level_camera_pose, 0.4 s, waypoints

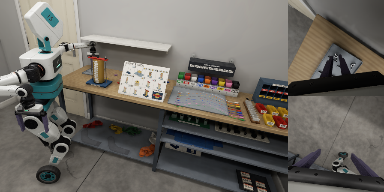R -601 713 847, 0 100 0, -100 0 1, 128. L -549 710 2042, 0 100 0, 91 0 41, 24. Base. Camera 750, 3 46 89, 100 -7 0
R350678462500600500400500501128 L363678761500600500591500541024 B500500500

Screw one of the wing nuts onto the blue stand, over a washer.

L363680761
